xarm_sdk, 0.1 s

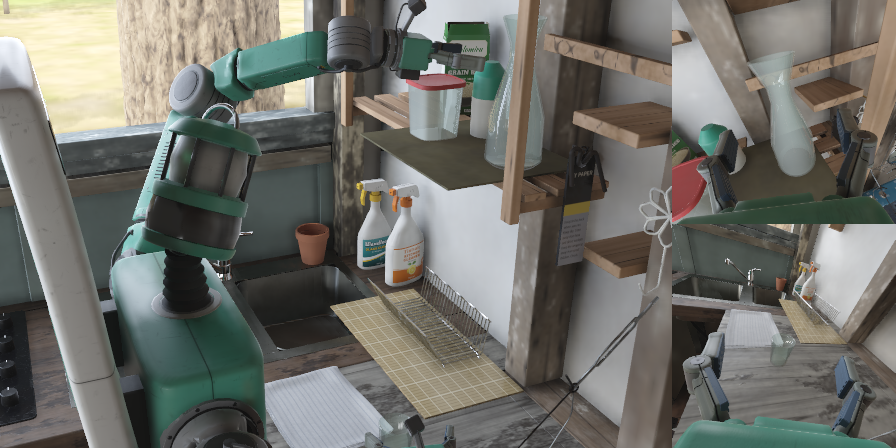R 378 -76 192, 25 95 -17, 97 -26 0, 116. L 596 152 762, 97 -22 -14, -22 -97 0, 108. Base. Camera -143 -1011 1030, 35 85 -39, 92 -39 0
right.set_servo_cartesian([377.8, -75.9, 191.7, 178.9, -79.9, 76.2])
right.set_gripper_position(850)
left.set_servo_cartesian([596.4, 151.9, 761.5, 179.7, -82.1, -12.5])
left.set_gripper_position(788)
base.move(0.0, 0.0, 0.0)

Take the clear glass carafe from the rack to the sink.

right.set_servo_cartesian([377.9, -76.1, 191.7, 179.1, -79.9, 76.0])
left.set_servo_cartesian([619.0, 148.9, 761.1, 179.1, -82.1, -11.9])
left.set_gripper_position(586)
base.move(-0.1, -0.1, 0.0)
